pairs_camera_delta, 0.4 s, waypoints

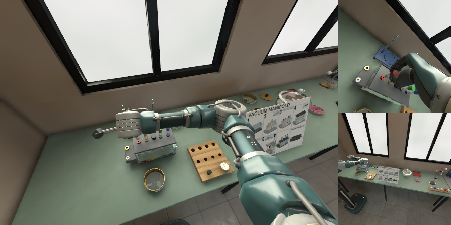R -154 94 582, 4 66 75, -29 -71 64, 6, tips 16 35 124, 24 55 125, 5 57 125, -10 43 56, -22 42 51. Base. Head -12 46. Camera 703, 0 -69 -72

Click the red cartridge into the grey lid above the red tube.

position x=+0 y=+2 z=+2 rotation rx=-0.6 ry=-0.4 rz=+0.4 grip=-6 thumb thumb_x=+0 thumb_y=+20 thumb_z=-8 index index_x=-2 index_y=-9 index_z=-4 middle middle_x=+1 middle_y=-13 middle_z=-8 ring ring_x=+0 ring_y=+0 ring_z=+0 little little_x=+0 little_y=+0 little_z=+0 | base forward=+0 left=+0 turn_left=+0.0
